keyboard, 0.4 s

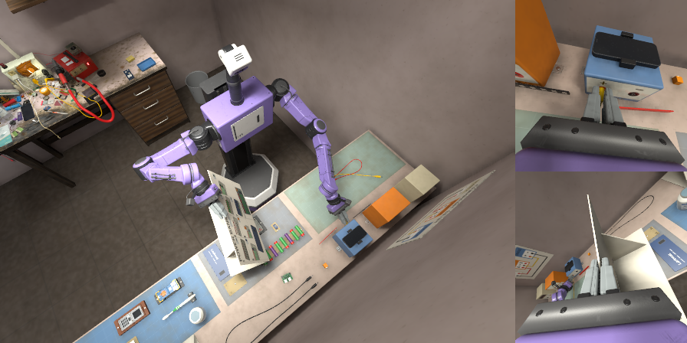R -188 971 276, 55 58 -60, -82 50 -27, 7. L 390 1305 328, 46 62 -63, -81 0 -59, 10. Base. Camera 1363, -5 90 43, 100 5 0

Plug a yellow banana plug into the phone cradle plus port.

R> x7 L> a4 r1 w6 x10
